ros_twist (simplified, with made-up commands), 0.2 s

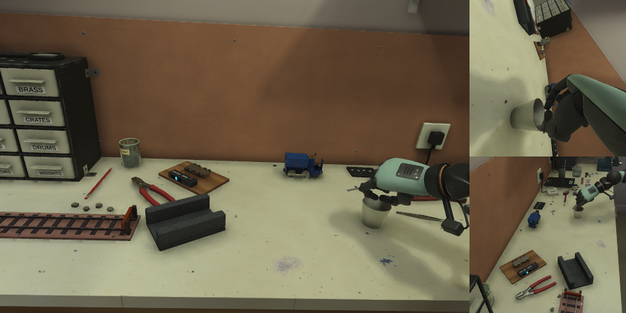R 445 -30 66, 60 -10 -79, 47 84 25, 0, tips 15 39 108, 21 54 109, 5 44 64, -12 43 57, -28 40 52. Camera -118 316 414, 91 -4 -42, -2 -100 5

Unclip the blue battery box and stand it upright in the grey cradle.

twist: {linear: {x: 0.002, y: 0.001, z: 0.009}, angular: {x: 0.00, y: 0.00, z: 0.00}}
gripper: {position: 0.007}
thumb: {thumb_x: 0.000, thumb_y: -0.039, thumb_z: 0.000}
index: {index_x: 0.003, index_y: 0.036, index_z: 0.000}
middle: {middle_x: 0.000, middle_y: -0.005, middle_z: 0.021}
ring: {ring_x: 0.000, ring_y: -0.008, ring_z: 0.023}
little: {little_x: 0.001, little_y: -0.003, little_z: 0.013}
